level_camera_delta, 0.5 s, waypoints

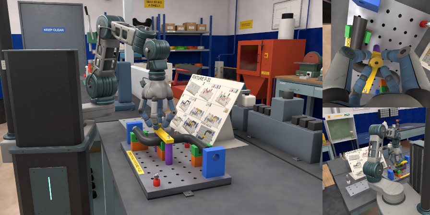R -16 267 937, 0 100 1, 99 0 -17, 37, tips 0 -28 158, 28 0 158, 0 28 157, -28 0 158. Base. Camera 401, 0 22 98, 100 1 0

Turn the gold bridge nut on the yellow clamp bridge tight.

R500499501500372500500t500500500i500500500m500500500r501500500 B500500500
